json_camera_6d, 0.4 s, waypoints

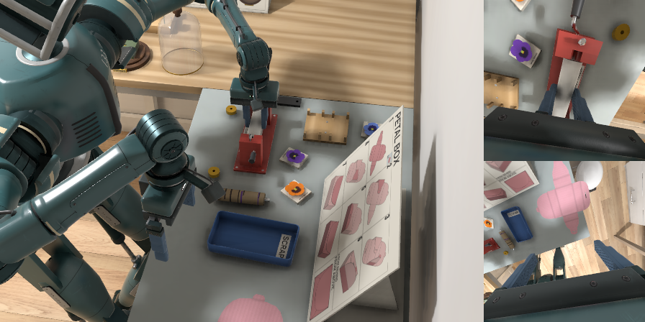R -109 107 1193, 3 69 73, -31 70 -65, 110. L 35 -96 1783, 4 69 73, -98 -10 15, 29. Base. Camera 1305, -3 -69 -73
{"right": {"position": [-0.109, 0.107, 1.193], "rotation": [0.950, 0.210, -0.231, -0.312, 0.697, -0.646], "gripper": 0.110}, "left": {"position": [0.035, -0.096, 1.783], "rotation": [-0.174, 0.721, -0.671, -0.984, -0.098, 0.150], "gripper": 0.029}, "base": [0.000, 0.000, 0.000]}

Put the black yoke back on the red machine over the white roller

{"right": {"position": [-0.110, 0.106, 1.193], "rotation": [0.950, 0.210, -0.232, -0.312, 0.697, -0.646], "gripper": 0.110}, "left": {"position": [0.034, -0.096, 1.783], "rotation": [-0.177, 0.717, -0.674, -0.984, -0.104, 0.147], "gripper": 0.048}, "base": [-0.001, 0.000, 0.000]}
